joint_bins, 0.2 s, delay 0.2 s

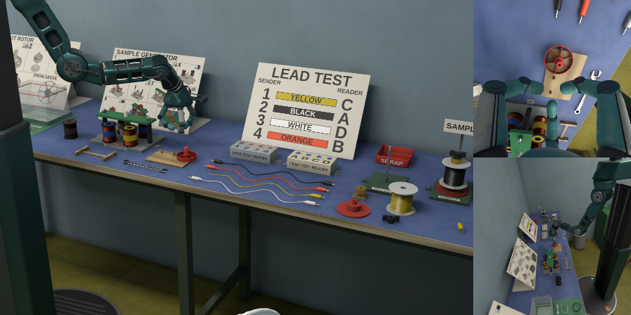R joints 54 18 74 22 -58 145, 378 -356 98, 0 1 -100, -90 43 0, 29, tips 0 -23 136, 20 11 137, -20 11 136. Torso joints 835. Base. Camera -1323 -1158 791, 87 30 -39, 33 -94 0

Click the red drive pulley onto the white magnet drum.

130 131 114 131 138 122 51 128 128 128 128 128 128 128 128 128 128 128 128 128
